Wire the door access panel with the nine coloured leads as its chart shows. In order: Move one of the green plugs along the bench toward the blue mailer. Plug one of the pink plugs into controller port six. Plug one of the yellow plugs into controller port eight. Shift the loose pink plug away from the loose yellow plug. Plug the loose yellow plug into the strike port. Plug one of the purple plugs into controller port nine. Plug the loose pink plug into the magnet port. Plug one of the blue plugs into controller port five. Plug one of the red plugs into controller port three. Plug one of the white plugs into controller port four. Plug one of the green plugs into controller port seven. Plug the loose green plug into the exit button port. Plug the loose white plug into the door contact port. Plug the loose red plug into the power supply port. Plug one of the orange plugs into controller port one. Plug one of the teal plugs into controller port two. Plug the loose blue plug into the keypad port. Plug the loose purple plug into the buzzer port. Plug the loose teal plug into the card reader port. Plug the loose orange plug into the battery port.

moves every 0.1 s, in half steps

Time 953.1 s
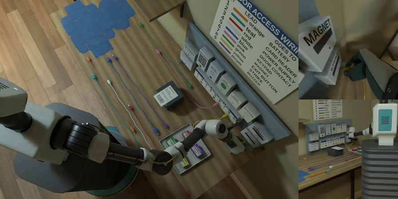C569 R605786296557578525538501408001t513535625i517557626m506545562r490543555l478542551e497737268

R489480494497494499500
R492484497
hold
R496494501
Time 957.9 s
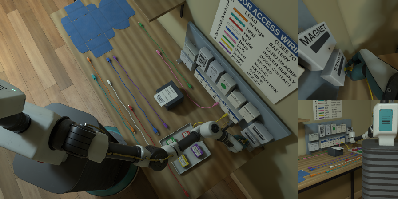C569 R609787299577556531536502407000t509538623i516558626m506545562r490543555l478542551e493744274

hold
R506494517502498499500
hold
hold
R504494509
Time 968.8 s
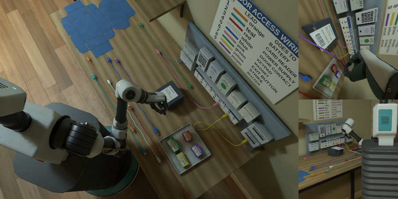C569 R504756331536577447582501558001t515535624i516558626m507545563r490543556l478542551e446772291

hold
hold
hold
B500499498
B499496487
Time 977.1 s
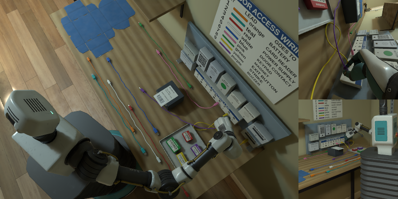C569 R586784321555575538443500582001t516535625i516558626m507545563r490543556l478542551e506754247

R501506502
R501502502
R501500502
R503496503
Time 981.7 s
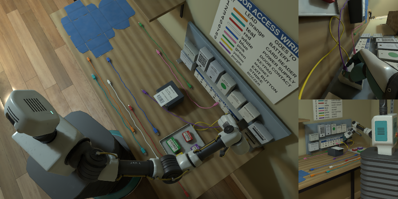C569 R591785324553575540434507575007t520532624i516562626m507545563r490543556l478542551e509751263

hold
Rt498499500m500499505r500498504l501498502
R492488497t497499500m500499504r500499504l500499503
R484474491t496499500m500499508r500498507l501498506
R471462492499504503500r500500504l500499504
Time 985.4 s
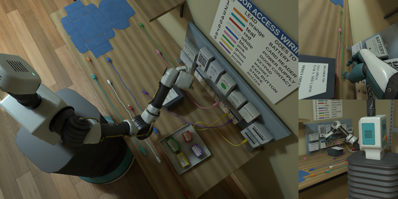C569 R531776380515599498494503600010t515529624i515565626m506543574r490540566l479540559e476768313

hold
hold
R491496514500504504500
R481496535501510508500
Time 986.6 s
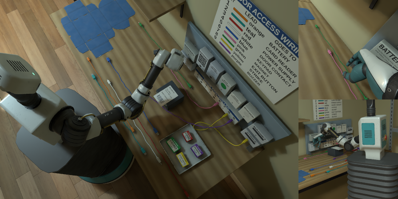C569 R515776413475596512546501589010t515529624i515565626m506543574r490540566l479540559e464766338

R463500572519544527500
R460504575521546526500
R457508577523546526500
R457516577525544525500
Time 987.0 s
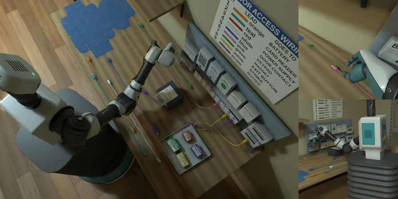C569 R507778429465587535571500571010t515529624i515565626m506543574r490540566l479540559e455769344

R461530565524540519500
R467546549521534515500
R478552528514524509500
R489548511511516506500
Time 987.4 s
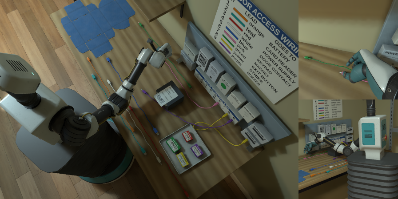C569 R502787438466578553584500554010t515529624i515565626m506543574r490540566l479540559e444774346

R494536502
R496522500
R498508501
hold
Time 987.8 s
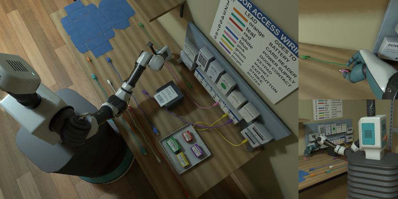C569 R502792439466577555585500552010t515529624i515565626m506543574r490540566l479540559e442776344

hold
hold
R494504502
R493512503
R493520503
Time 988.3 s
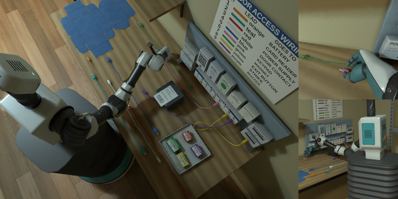C569 R501794439466577555585500552010t515529624i515565626m506543574r490540566l479540559e441776344

R494520502
R494520502
R496516501
R498510501
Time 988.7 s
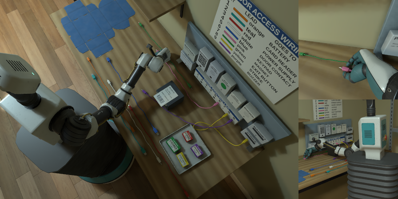C569 R501798440466577555585500552010t515529624i515565626m506543574r490540566l479540559e441777344

R497506499
hold
hold
Rt499504500i500493499
hold
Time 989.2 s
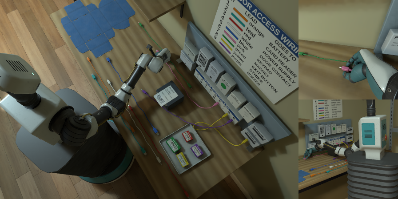C569 R501798440466577555585500552009t516530624i515564626m506543574r490540566l479540559e440777344

Ri500494500
Rt499505500i500496500
Ri500496500
Rt499501500i500499500
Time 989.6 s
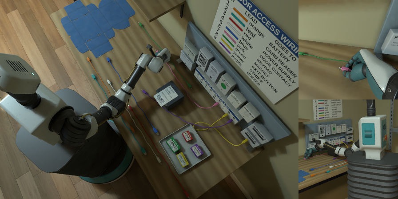C569 R501798439466577555585500552003t516533625i516558626m506543574r490540566l479540559e440777344

Rt499507498i501493498r500500499
Rt500513495i502487495m500500497r500500497l500500497
Rt500518493i503483493
Rm500500497r500500497
R498498501t500518494i503483494m500500497r500500497l501500498
Rt500517494m500500497r500500497l501501498
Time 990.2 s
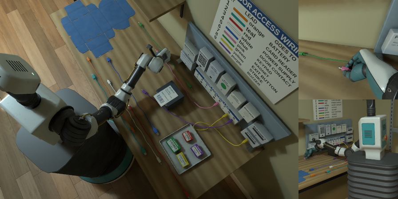C569 R501799440466577555585500552001t516534624i516556625m506544570r490540562l479540556e441777344

Rm500500497r500500497l500501498
hold
R497488499502500499500t501525490i504477489m500500497r500500497l500500498
R499470498503500501500t502528488i505474487m500500497
R503444492505500502500t502525490i504476488m500500497r500501498l500501498
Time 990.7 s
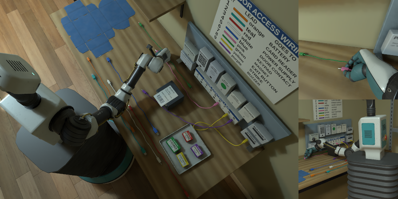C569 R501797439466576555585500552001t515534624i517556626m506544566r490540558l479540553e441777344

R508420486506502504500t502517494i502484493m500500497r500501498l500501498
R515404466506506504500t502513496i502488495m500501498
R526394445503508503500t502514496m500501498r499501499
R538402421500512504500t502515496i502486495
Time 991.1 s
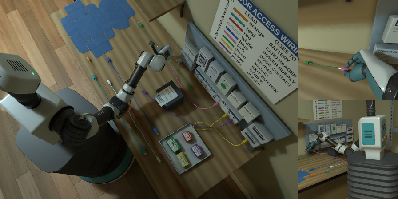C569 R505779433466573559587500549002t515534624i517557626m506545563r490541557l478541551e445776342

R549422404496518506500t502518494i502483493r499502499
R554450389490522506500t503521493i503480492
R555472382485526506500t503523491i504477490
R557488381485530506500t504525490i505474488
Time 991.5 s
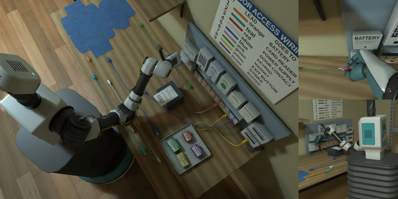C569 R516768412472576559593506535001t516535624i517557626m506545563r490542556l478542551e456777331

R557496381487534505500t504527488i504472486
R556500378487538505500t504524490i503475488
R553498377488542502500t503522492i503478490
R549496376491544499500t503518493i503481492
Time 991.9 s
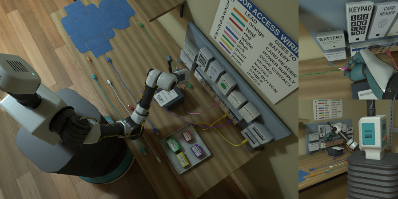C569 R528768387486580558599511509001t516535624i517557626m506545562r490543556l478542551e465778312

R544496376492548497500t503516494i502483493
R539498373492550497500t503512496i500486495
R535498373490552495500t503514495i500485494
R532500372487552494500t503513496i501486495
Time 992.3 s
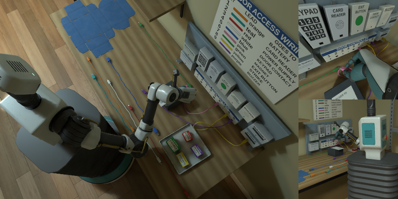C569 R538769361507583555596509474001t517535624i516557626m506545562r490543556l478542551e471775289

R528502373485552495500t502514495i502485494
R530504373483552496500t501517494i503482493
R535504373481554496500t501520493i504480492
R541502379479552495500t501523491i504477490
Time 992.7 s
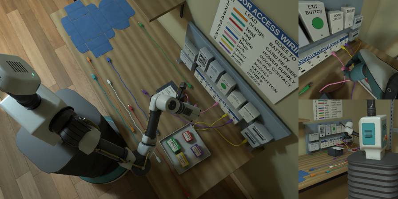C569 R546770335528588539581501441001t518535624i517557626m506545562r490543556l478542551e475765269

R549498382477548496500t502525490i504474488
R559494385480544497500t504527488i499471484
R566490389484540498500t507527488i503471485
R576484398488536496500t506524490i504475488
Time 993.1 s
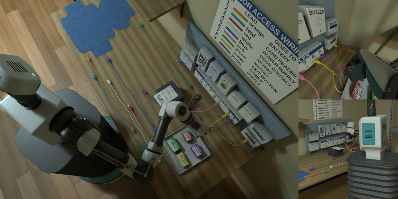C569 R559770310539591517558490419001t516535624i517556626m506545562r490543556l478542551e479753260

R586476407493530494500t506526489i505474487
R598466421503520492500t504527488i506473486
R608458437515510488500t502527488
R610460458521500483500
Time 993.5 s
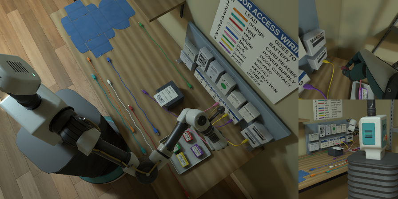C569 R579764294545589512544489411000t520535624i516556625m506545562r490543556l478542551e484747262

R600468481525492482500
R583478498523486482500
R566488509520486484500
R546498514515486488500
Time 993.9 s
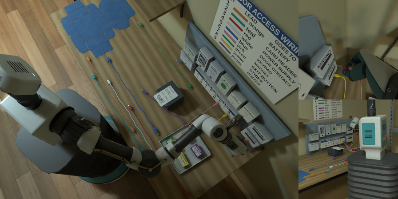C569 R597760291552580528549498413000t520535624i516556625m506545562r490543556l478542551e487746269

R530500516509490490500t500527488
R514500514506494493500
Rt499524490i505476488
Rt498516494i503483493
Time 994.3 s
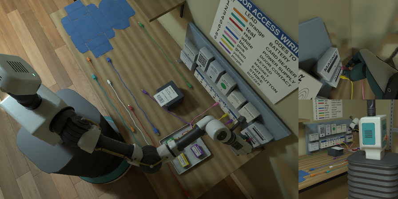C569 R602761294554577534553500415000t519535624i516556625m506545562r490543556l478542551e488748273

Rt497512496i502487495
hold
hold
Rt500513496
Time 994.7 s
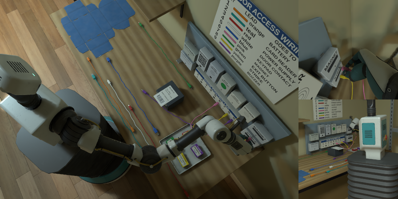C569 R602761294554576535553500415002t516534624i516557625m506545562r490543556l478542551e488748273

hold
hold
hold
R500496500498500501500
R504498500
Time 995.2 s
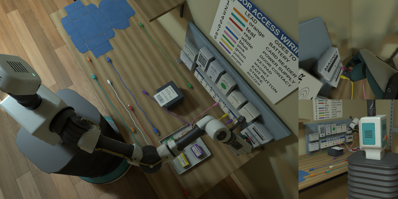C569 R602761294554577534553500415002t516534624i516557625m506545562r490543556l478542551e488748274

R505498502499502503500
R506498504
R504496505498502501500
R504496505
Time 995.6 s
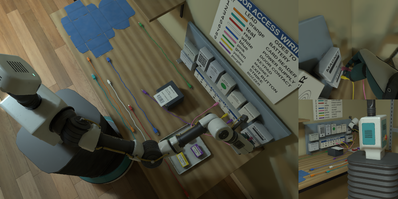C569 R604761295553578533553500415002t516534624i516557625m506545562r490543556l478542551e489748279

R503494503
R504496505
R504496505
R504496505
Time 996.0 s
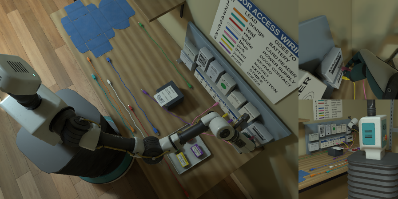C569 R605761296553578533552500415002t516534624i516557625m506545562r490543556l478542551e490748283

R504496505502502499500
R504496505503504501500
R505494507503504501500t502515495i503485494
R505496509503504501500t503518494i503482493
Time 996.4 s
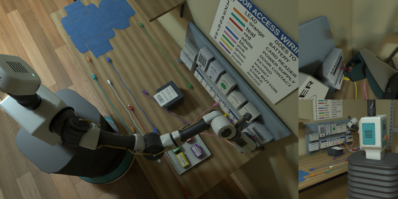C569 R607761296554578532551501414001t515534624i516557625m506545562r490543556l478542551e491747287

R503498507503504501500t504520493i504480492
Rt504523491i504477490
Rt505525490i504474488
Rt505527488i500472485
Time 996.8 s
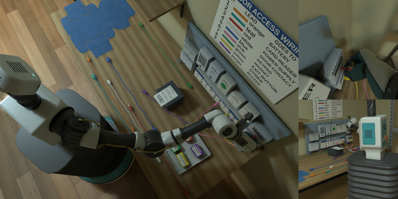C569 R607761297554578532549502413001t515535624i519557626m506545562r490543556l478542551e492746290

hold
Rt507528488i506473486
hold
R499496503t507530486i506470484
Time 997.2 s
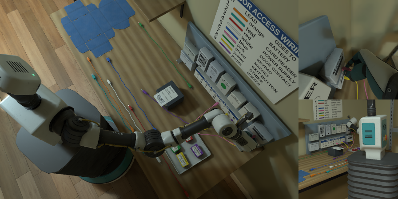C569 R607761297554578532549502413001t514535624i516556625m506545562r490543556l478542551e492746290

R500496504502502499500t508534483i507467481
R501496508503504501500i507466481
R504498511503504501500
R506498515503504501500t509534483
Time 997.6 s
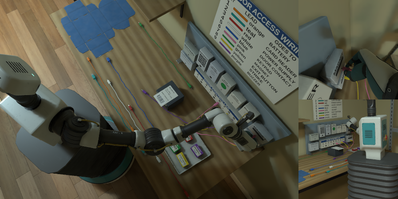C569 R608761297554578532547504412000t514536624i516557626m506545562r490543556l478542551e492745292

R506498515504506500500
R506500517505506502500
R509500518504506500500
R511500522504504500500
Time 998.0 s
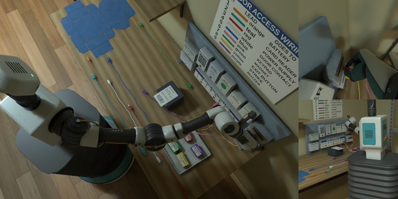C569 R609761298554578531543506410000t513536623i516557626m506545562r490543556l478542551e493743297

hold
R505500518502500499500t507533484i507465480
R504500516
hold
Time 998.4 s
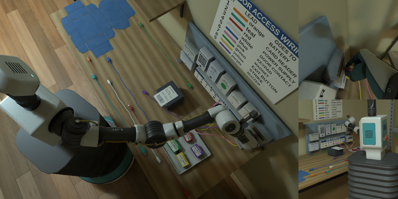C569 R609761299554578531541507409000t511538623i516558626m506545562r490543556l478542551e494741299

R504500516
R503500514
R499498509
R497498503
R495496498
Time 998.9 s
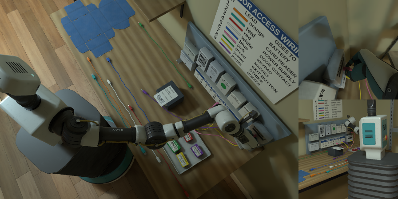C569 R609761299554578531542507409000t512537623i516558626m506545562r490543556l478542551e494742298

R494496496
hold
R496494500500500500500
hold
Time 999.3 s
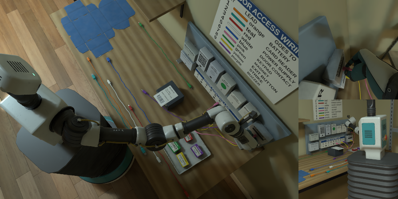C569 R609761298554578531542507410000t512537623i516558626m506545562r490543556l478542551e493743296

hold
Rt506527488i506471485
Rt502511497i502488496
Rt500499500i500501500
Rt500497500i500503500
Rt500496500i499505500
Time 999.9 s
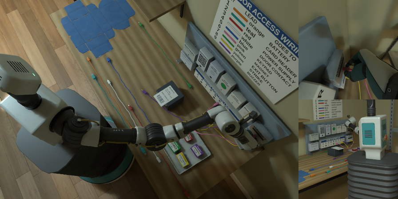C569 R609761298554578531542507410003t512534624i516560626m506545562r490543556l478542551e493743296

Rt502495500i499505499m500500502r500498503l501498502
Rm500499507r500498506l500498505
Rt502498500i499501499m500499505r500498506l500499504
R494496500m500499507r500500503l500499503
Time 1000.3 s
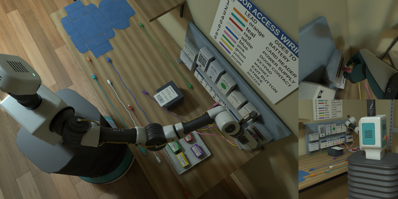C569 R609761298554578531542507409009t514530624i515564625m507544568r490540561l478540555e493743296

R488484496t501501500i500499500m500500505r500500502
R480470493500498500500m500500505r500500502l501500502
R469460491496490506500l501500502
R458458497491480514500t501497500i500503500m500500502r500500502
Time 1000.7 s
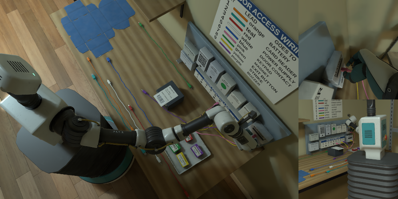C569 R606757297552579532544507410008t514530624i515564625m507543573r490540563l479539557e493744291

R452464503485470523500r500500502l500500502
R449472511480462527500r500500502
R450482515477458528500l500500502
R451486519476456526500
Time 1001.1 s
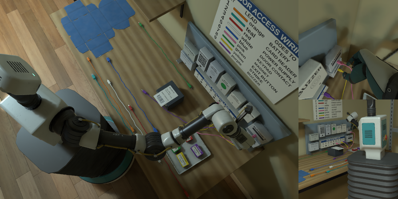C569 R596752299530590531563505423013t515527624i515567625m507543574r490540566l478539559e493742286

R454488520475458525500
R452492521474458521500
R452496521475462518500
R456496519476468516500
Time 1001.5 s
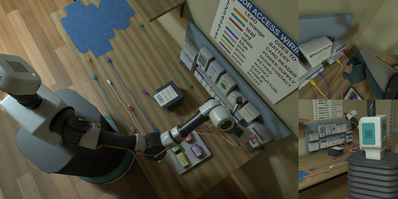C569 R586751303509598519582504443013t515527624i515567625m507543574r490540566l478539560e493742285

R462496517483476511500
R467496515488482507500
R479496506493490503500
R490496502
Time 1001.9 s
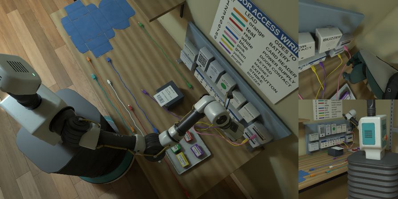C569 R580751305501600510589503454013t515527624i515567625m507543574r490540566l478539560e492744285

hold
hold
B501503500
B505514500
B509526501
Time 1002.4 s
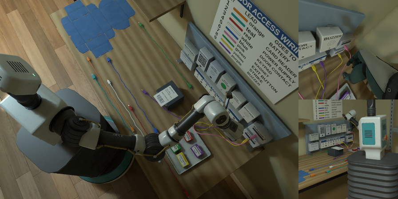C569 R579752306501600510589504454013t515527624i515567625m507543574r490540566l478539560e491744287

B511532501
B510528501
hold
R506504487501500502500
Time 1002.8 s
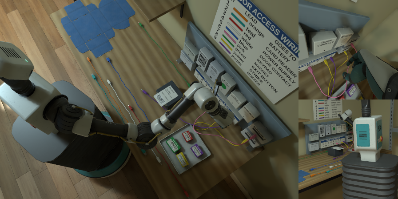C569 R571750319502600509589502454013t515527624i515567625m507543574r490540566l478539560e485744297

hold
hold
hold
hold
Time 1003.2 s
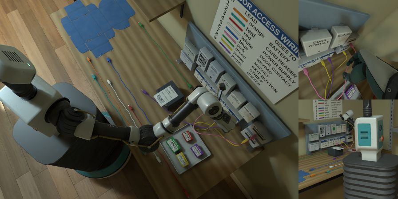C569 R573752315500600510589504454013t515527624i515567625m507543574r490540566l478539560e485744296

hold
hold
hold
hold
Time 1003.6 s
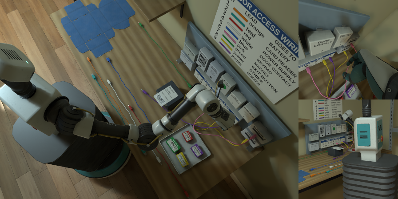C569 R572751317501600509589504454013t515527624i515567625m507543574r490540566l478539560e485744296

hold
R479496502494496502500
R462496506486492503500
R448498509477486502500
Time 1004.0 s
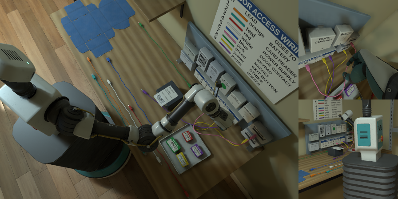C569 R569752317499600505590503457013t515527624i515567625m507543574r490540566l478539560e484745295

R442500512470480499500
R439502515461474494500
R438504517457470489500
R436504523456468485500
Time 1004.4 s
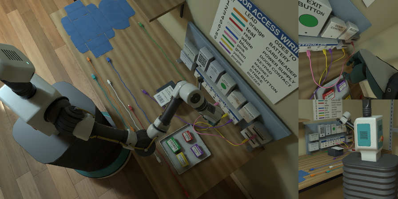C569 R558752318505598480596490473013t515527624i515567625m507543574r490540566l478539560e481751291

R434502523457466482500
R426500524458466480500
R416502522458466480500
R396506521460466479500
